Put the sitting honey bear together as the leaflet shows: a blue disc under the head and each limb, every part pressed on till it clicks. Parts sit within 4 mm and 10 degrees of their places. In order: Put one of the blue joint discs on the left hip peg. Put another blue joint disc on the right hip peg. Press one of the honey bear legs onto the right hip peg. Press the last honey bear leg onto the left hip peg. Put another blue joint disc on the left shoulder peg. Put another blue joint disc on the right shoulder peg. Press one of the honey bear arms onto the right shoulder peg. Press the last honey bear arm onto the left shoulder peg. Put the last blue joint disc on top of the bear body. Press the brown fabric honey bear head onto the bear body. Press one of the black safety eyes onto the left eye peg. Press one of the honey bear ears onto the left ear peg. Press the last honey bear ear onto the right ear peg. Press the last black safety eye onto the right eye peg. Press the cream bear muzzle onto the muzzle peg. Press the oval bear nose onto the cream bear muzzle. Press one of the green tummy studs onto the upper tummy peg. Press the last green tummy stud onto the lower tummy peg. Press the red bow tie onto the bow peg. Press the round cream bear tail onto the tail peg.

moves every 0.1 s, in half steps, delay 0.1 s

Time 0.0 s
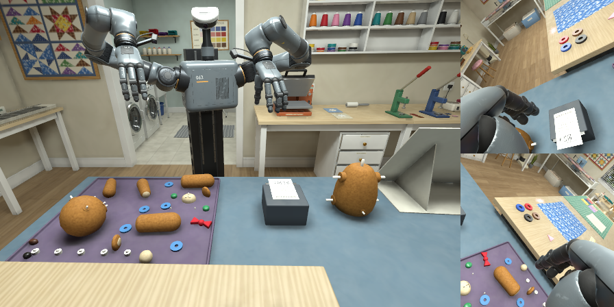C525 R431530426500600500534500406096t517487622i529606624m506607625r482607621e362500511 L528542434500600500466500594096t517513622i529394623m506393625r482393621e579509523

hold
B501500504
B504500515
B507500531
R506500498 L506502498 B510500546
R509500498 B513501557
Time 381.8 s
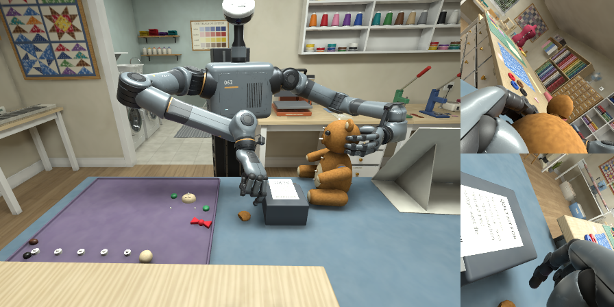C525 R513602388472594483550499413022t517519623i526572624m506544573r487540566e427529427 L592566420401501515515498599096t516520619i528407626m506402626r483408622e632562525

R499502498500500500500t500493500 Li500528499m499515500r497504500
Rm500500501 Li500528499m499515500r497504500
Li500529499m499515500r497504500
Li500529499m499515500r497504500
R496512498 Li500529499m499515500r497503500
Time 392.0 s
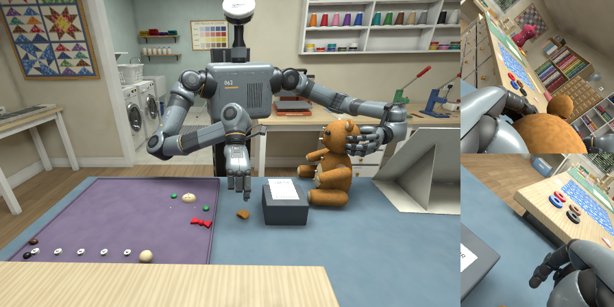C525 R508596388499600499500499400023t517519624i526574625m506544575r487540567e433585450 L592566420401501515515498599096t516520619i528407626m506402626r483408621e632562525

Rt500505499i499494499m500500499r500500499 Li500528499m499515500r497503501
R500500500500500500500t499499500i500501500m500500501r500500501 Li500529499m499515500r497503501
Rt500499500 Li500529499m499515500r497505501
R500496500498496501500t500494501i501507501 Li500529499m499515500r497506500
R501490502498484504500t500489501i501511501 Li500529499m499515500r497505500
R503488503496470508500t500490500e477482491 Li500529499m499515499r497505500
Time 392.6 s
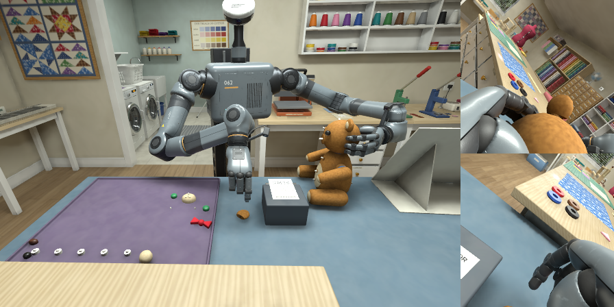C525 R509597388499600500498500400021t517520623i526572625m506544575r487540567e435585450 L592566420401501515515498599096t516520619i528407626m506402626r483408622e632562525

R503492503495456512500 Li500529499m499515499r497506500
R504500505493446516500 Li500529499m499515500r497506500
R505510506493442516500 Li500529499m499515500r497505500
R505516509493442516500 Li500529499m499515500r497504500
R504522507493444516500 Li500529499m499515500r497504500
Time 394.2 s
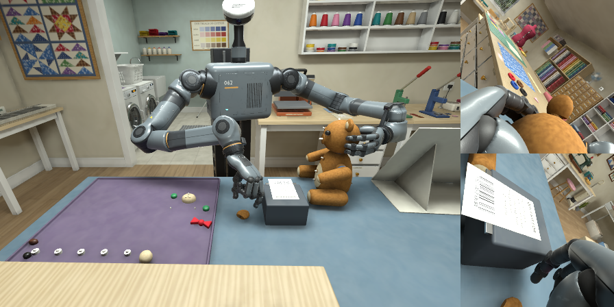C525 R510604390482597481574500432035t517511623i527581625m506544575r487540567e420577450 L592566420401501515515498599096t516520619i528407626m506402626r483408622e632562525

R494544490 Li500529499m499515500r497506500
R494532492 Li500529499m499515500r497504500
R496520495 Li500529499m499515500r497504500
Li500529499m499515500r497504500
R497508500502500499500 Li500529499m499515500r497504500
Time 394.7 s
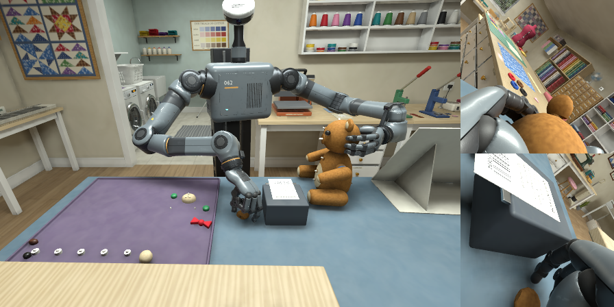C525 R509615387483597481574500433035t517511623i527581625m506544575r487540567e420579453 L592566420401501515515498599096t516520619i528407626m506402626r483408622e632562525

Ri500502499 Li500529499m499515499r497504500
R498508501501500502500 Li500529499m499515499r497504500
R498506501i500502500 Li500529499m499515500r497503500
R500500500500500500500 Li500529499m499515500r497503501
R502498499i500502501 Li500529499m499515500r497503501
R502498499502500499500 Li500528499m499515500r497505500
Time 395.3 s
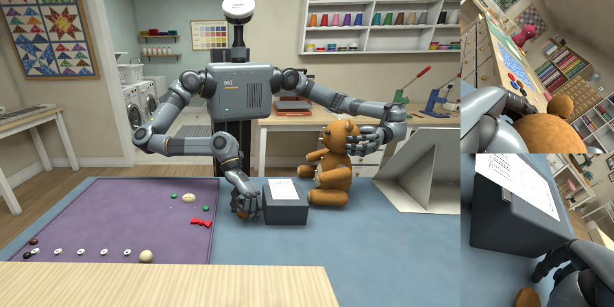C525 R509615387484597480574498433036t517510623i527582625m506544575r487540567e419579454 L592566420401501515515498599096t516520619i528407626m506402626r483408622e632562525

Li500528499m499515500r497506500
Ri500499500 Li500529499m499515500r497506500
Li500529499m499515500r497504500
Rt500505500i500496500 Li500529499m499515500r497504500
Ri499495500 Li500529499m499515500r497504500
Li500529499m499515500r497504500
Rt500503500i499495500 Li500529499m499515500r497504500
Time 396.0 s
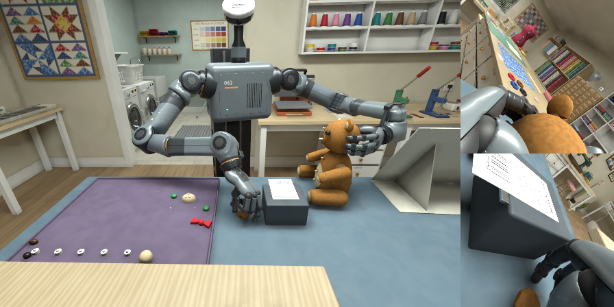C525 R509615387485597481574498433032t517514623i527580625m506544575r487540567e419579453 L592566420401501515515498599096t516520619i528407626m506402626r483408622e632562525

Rt500503500i499495500 Li500529499m499515500r497503500
Ri499494500 Li500529499m499515500r497503500
Rt500503500i499494500 Li500529499m499515500r497503501
Rt500504500i499494500 Li500528499m499515500r497503501
Rt500504500i499494499 Li500528499m499515500r497505500
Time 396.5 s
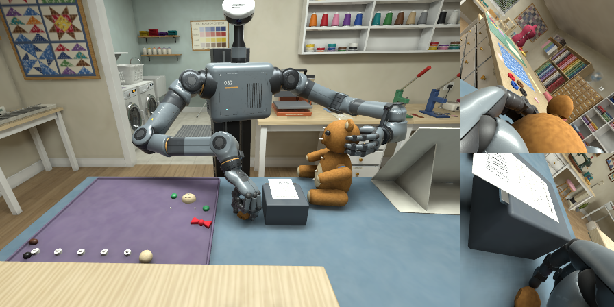C525 R509615387485597481574498433024t517517623i526572625m506544575r487540567e419579453 L592566420401501515515498599096t516520619i528407626m506402626r483408622e632562525

Rt501502500i500496499r500500499 Li500529499m499515500r497506500
Rt501508499i499491498m500500498r500500498 Li500529499m499515500r497506500
Rt501514497i499487496m500500497r500500497 Li500529499m499515500r497504500
Rt501516497i499485496r500500497 Li500529499m499515500r497504500
Rt502517497i499485496m500500497r500500497 Li500529499m499515500r497504500
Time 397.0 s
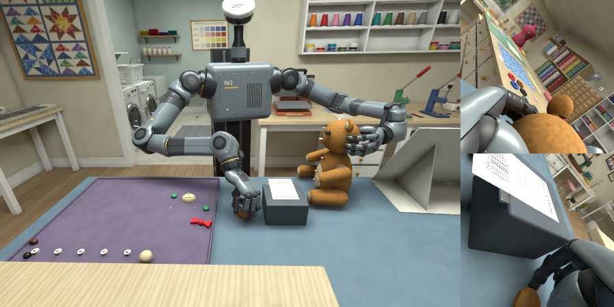C525 R509615387485597481574498433022t517518624i525569625m506544574r487540566e419579453 L592566420401501515515498599096t516520619i528407626m506402626r483408622e632562525

Rm500500497r500500497 Li500529499m499515500r497504500
Rm500500497r500500497 Li500529499m499515500r497504500
Rm500500497r500500497 Li500529499m499515500r497503500
Li500529499m499515500r497503500
Rm500500497r500501497 Li500528499m499515500r497503501
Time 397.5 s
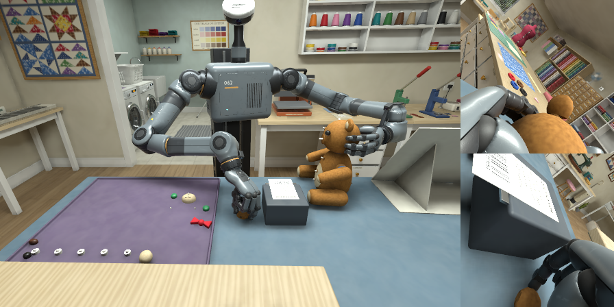C525 R509615387485597481574498433020t515519623i525568625m506544569r487540560e419579453 L592566420401501515515498599096t516520619i528407626m506402626r483408621e632562525

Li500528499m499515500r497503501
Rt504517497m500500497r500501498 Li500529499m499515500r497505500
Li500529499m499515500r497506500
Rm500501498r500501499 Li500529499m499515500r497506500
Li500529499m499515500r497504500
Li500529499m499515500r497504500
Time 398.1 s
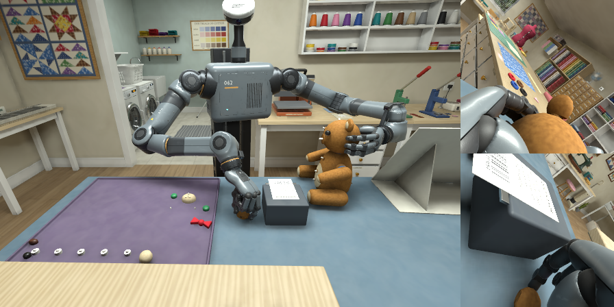C525 R509615387485597481574498433020t516519623i525568625m506545564r487542557e419579453 L592566420401501515515498599096t516520619i528407626m506402626r483408622e632562525

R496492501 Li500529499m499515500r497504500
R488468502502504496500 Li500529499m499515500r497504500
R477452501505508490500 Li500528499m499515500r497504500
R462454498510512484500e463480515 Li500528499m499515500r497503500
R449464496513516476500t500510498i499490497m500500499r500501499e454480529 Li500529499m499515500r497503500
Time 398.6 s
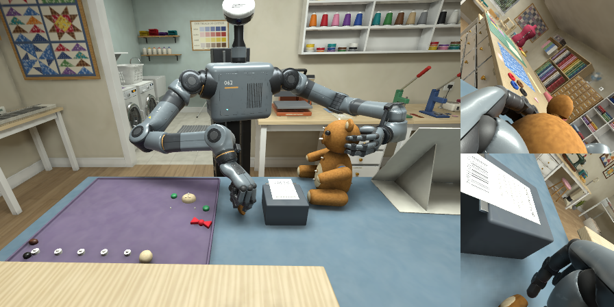C525 R505608387489598484571496430002t518532621i524556622m506545564r487542557e417577454 L592566420401501515515498599096t516520619i528407626m506402626r483408622e632562525

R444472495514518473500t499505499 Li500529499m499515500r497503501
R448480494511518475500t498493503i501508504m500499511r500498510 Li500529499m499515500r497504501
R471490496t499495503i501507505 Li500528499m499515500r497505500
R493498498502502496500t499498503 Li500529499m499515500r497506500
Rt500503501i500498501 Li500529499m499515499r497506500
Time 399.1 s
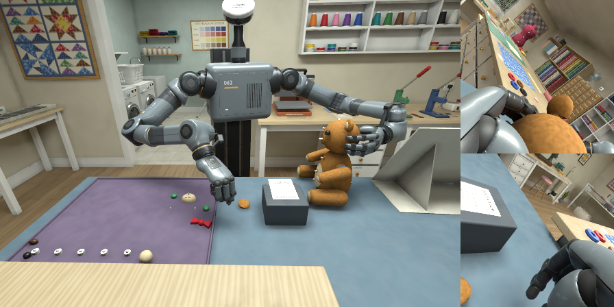C525 R494602386506600492560490421003t517532623i525558625m506544573r487540565e406574463 L592566420401501515515498599096t516520619i528407626m506402626r483408622e632562525

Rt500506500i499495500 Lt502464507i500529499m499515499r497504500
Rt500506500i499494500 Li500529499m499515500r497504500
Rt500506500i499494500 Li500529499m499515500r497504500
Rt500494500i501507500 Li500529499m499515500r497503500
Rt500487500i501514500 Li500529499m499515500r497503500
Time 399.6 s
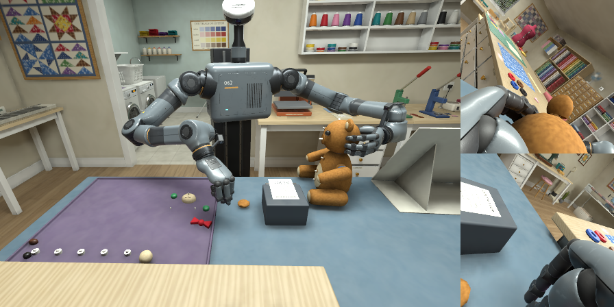C525 R495602386507600493560490421000t517539624i524553626m506544575r487541566e406574463 L592566420401501515515498599096t517520619i528407626m506402626r483408622e632562525

Rt500482500i502520500 Li500529499m499515500r497503500
Rt500481500i502520500 Li500529499m499515500r497503500
Rt500483500i502517500 Li500529499m499515500r497503501
Ri501510499 Li500529499m499515500r497503501
Li500529499m499515500r497505500
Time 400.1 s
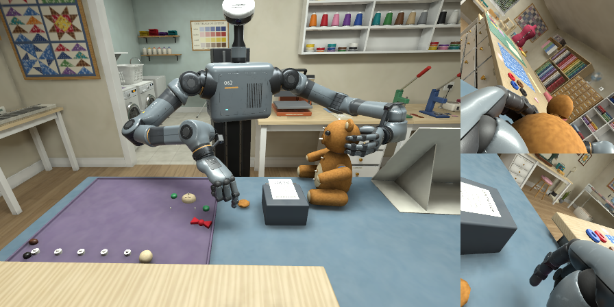C525 R495602386507600493560490421031t517514624i526579626m506544575r487541566e406574463 L592566420401501515515498599096t517520619i528407626m506402626r483408622e632562525

Li500529499m499515500r497506500
Li500529499m499515500r497506500
Lt501464507i500529499m499515500r497504500
Li500529499m499515500r497503500
Li500529499m499515500r497504500
Li500528499m499515500r497504500
Li500528499m499515500r497504500
R498488501 Li500529499m499515500r497503500
R497464503 Li500529499m499515500r497503500
R495450504 Li500528499m499515500r497503500
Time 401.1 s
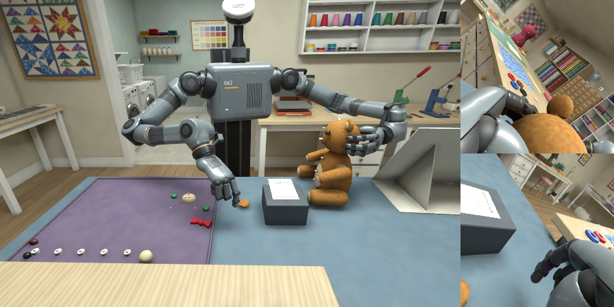C525 R495600387507600493560490421036t517511624i527582625m506544575r487541566e406573463 L592566420401501515515498599096t517520619i528407626m506402626r483408621e632562525

R495450504 Li500528499m499515500r497503501
R498462504 Li500529499m499515500r497503501
R498484501 Li500529499m499515500r497505501
Li500528499m499515500r497506500
Li500528499m499515500r497505500
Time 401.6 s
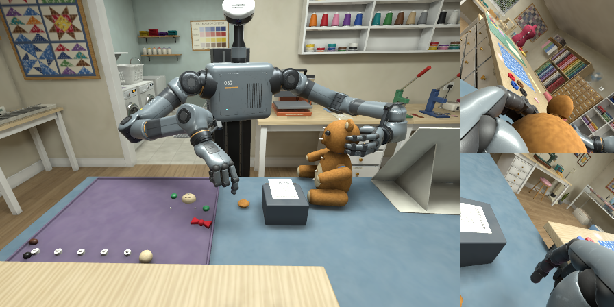C525 R494591387507600493560490421036t517511624i527582625m506544575r487541566e405570460 L592566420401501515515498599096t517520619i528407626m506402626r483408622e632562525

R500500500 Li500528499m499515500r497505500
R505494503500506500500t500506499i499495500 Li500529499m499515500r497506500
R512484511503514500500 Li500529499m499515500r497506500
R524492522504530502500i499495500 Li500529499m499515500r497505500
R538514533507548502500t500504500i500495500 Li500528499m499515500r497504500
R549526540508558504500i500496500 Li500528499m499515500r497504500
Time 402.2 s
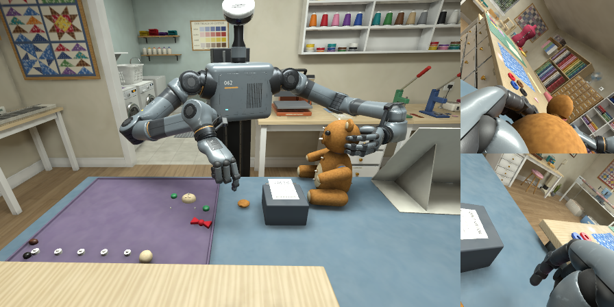C525 R497589390505600494550492414028t517516623i526577625m506544575r487541567e408572458 L592566420401501515515498599096t517520619i528407626m506402626r483408622e632562525

R552530543510562505500t500503500i500496500 Li500528499m499515500r497504500
R545526538508556504500t500499500i500499500 Li500529499m499515500r497504500
R534520531505542503500t500504500i499495500m500500499r500500499 Li500529499m499515500r497504500
R521512519503526503500t500501500i500499500m500499500r500499500 Lt500465507i500528499m499515500r497504500
R509506508t500504500i500497500 Li500528499m499515500r497503500
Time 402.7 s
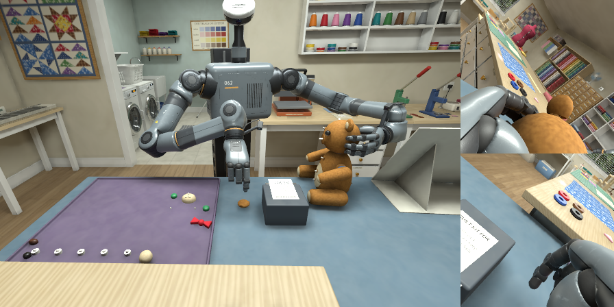C525 R508596400501600499501499400023t517518623i526572625m506544575r487541566e427582451 L592566420401501515515498599096t517520619i528407626m506402626r483408622e632562525

Rt500501500i500502500m500500501r500500501 Li500528499m499515500r497503500
Li500528499m499515500r497503500
Rt500499500 Li500528499m499515500r497504501
R497496497503492497500t500494500i501506500 Li500528499m499515500r497504501
R496488495506480492500t500490500i501510500 Li500528499m499515500r497505500
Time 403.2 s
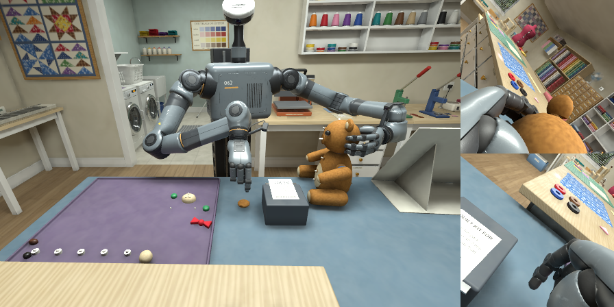C525 R510597401500600500498500400021t517521623i526572625m506544575r487540567e430583450 L592566420401501515515498599096t516520619i528407626m506402626r483408622e632562525

R494488492510466484500t500491500 Li500528499m499515499r497505500
R491494489513450478500 Li500528499m499515499r497506500
R488502486515442477500 Li500528499m499515500r497504500
R489508483516440476500 Li500528499m499515500r497504500
R490514482515440474500 Li500528499m499515500r497504500
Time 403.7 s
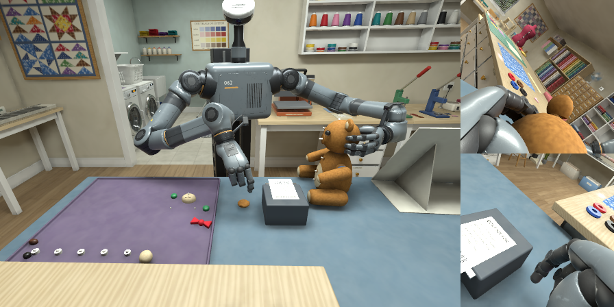C525 R508596398514598515539508408035t517511623i527581625m506544575r487540567e420581455 L592566420401501515515498599096t516520619i528407626m506402626r483408622e632562525

R492518481515440474500 Li500528499m499515500r497504500
R492524481515440474500 Li500528499m499515500r497504500
R492528481516442473500 Li500528499m499515500r497504500
R494528484515450477500 Li500528499m499515500r497503500
R497526490510462484500 Li500528499m499515500r497503500
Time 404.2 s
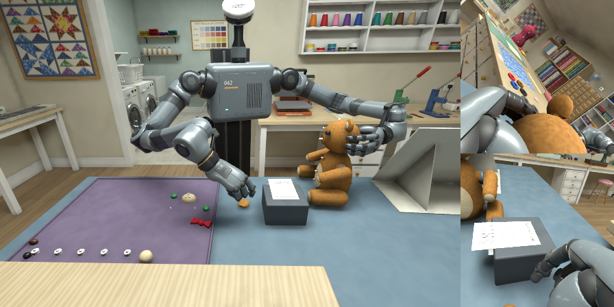C525 R506602395522590539583504444035t517511623i527582625m506544575r487540567e417578455 L592566420401501515515498599096t516520619i528407626m506402626r483408621e632562525

R498520494507476489500 Li500528499m499515500r497503501
Li500528499m499515500r497503501
R500502500 Li500528499m499515500r497505501
Li500528499m499515500r497506500
Li500528499m499515500r497505500
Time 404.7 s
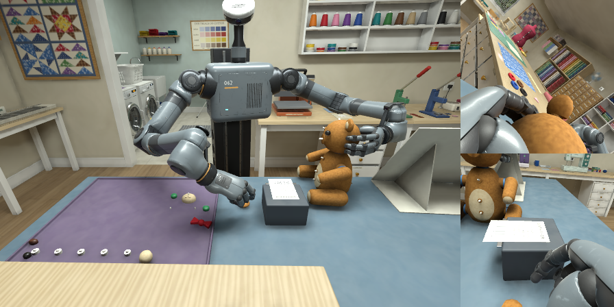C525 R506605394521586546591500457035t517511623i527582625m506544575r487540567e421579451 L592566420401501515515498599096t516520619i528407626m506402626r483408622e632562525

R504510507 Li500528499m499515500r497505500
R511530517 Li500528499m499515500r497506500
R517542523 Li500528499m499515500r497506500
R516546525498498501500 Li500529499m499515500r497506500
R511540522 Li500528499m499515500r497504500
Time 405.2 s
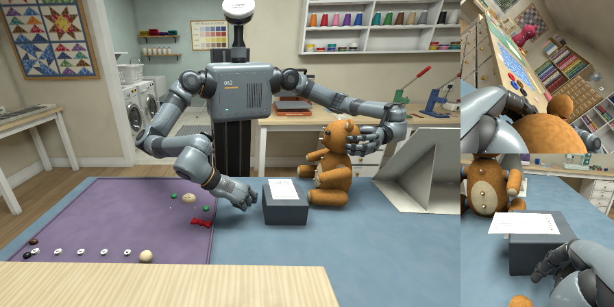C525 R508612397521587545590500457035t517511623i527582625m506544575r487540567e421581453 L592566420401501515515498599096t516520619i528407626m506402626r483408622e632562525

R507528515 Li500528499m499515500r497504500
R504514507 Li500528499m499515500r497504500
Li500528499m499515500r497505500
R501510504 Li500528499m499515500r497505500
Li500529499m499515500r497504500
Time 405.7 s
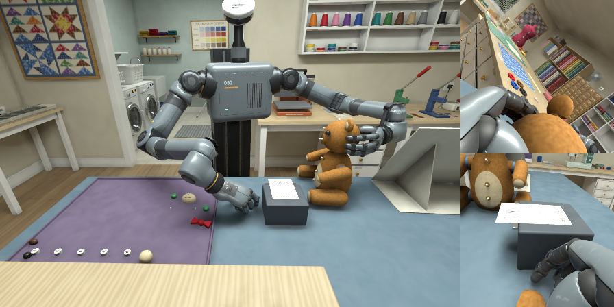C525 R510616400520587545591501458036t517510623i527582625m506544575r487540567e422583455 L592566420401501515515498599096t516520619i528407626m506402626r483408622e632562525

Rt499501501 Li500529499m499515499r497503500
R500508503 Li500528499m499515500r497503500
R500502503 Li500528499m499515500r497504500
R500500503499500498500 Li500528499m499515500r497504501
Rt499501500 Li500528499m499515500r497503501
Lt501465507i500528499m499515500r497504500
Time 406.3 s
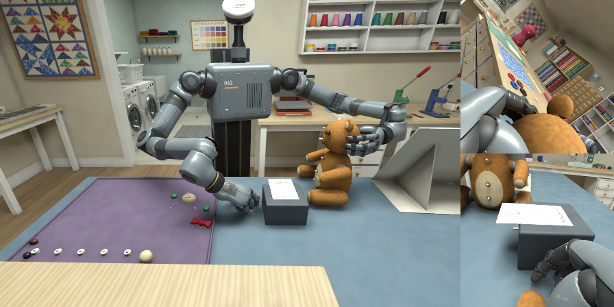C525 R510615400520587545591501458036t517510624i527582625m506544575r487540567e422583455 L592566420401501515515498599096t516520619i528407626m506402626r483408622e632562525

Li500528499m499515500r497506500
Li500529499m499515499r497506500
R498502501500500500500t500504500i499495500 Li500529499m499515499r497504500
Li500529499m499515500r497504500
Ri499495500 Li500528499m499515500r497504500
Ri499495500 Li500528499m499515500r497504500
Rt500503500i499495500 Li500528499m499515500r497504500
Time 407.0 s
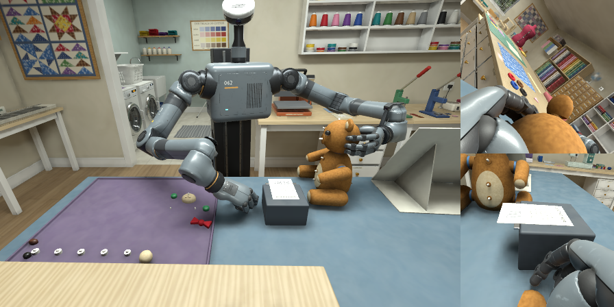C525 R510615400520587545591501458032t517512624i526576625m506544575r487540567e422582455 L592566420401501515515498599096t516520619i528407626m506402626r483408622e632562525

Rt500504500i499495500 Li500529499m499515500r497503500
R500502500t500504500i499495500 Li500529499m499515500r497503500
Rt500505500i500495500 Li500528499m499515500r497503501
Rt500505500i500495500 Li500528499m499515500r497503501
Rt500506499i500495500 Li500528499m499515500r497505501
